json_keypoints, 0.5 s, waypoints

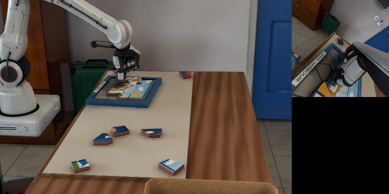R 496 176 48, 1 2 -100, -3 100 2, 25, tips 24 34 155, 24 97 157, 9 64 89, -14 61 79, -31 59 72. Base. Camera 847 -1635 697, -13 92 -37, 99 12 -3
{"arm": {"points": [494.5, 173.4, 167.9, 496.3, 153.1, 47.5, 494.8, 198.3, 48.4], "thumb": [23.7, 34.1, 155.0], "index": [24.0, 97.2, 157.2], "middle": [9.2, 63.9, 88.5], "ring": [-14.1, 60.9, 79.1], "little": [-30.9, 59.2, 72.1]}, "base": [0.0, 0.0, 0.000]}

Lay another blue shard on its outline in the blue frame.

{"arm": {"points": [497.3, 174.6, 162.2, 498.9, 162.0, 42.0, 498.0, 191.7, 42.5], "thumb": [24.7, 48.5, 150.0], "index": [26.6, 82.1, 151.2], "middle": [9.2, 63.6, 89.2], "ring": [-14.3, 61.0, 79.1], "little": [-30.2, 59.1, 72.5]}}
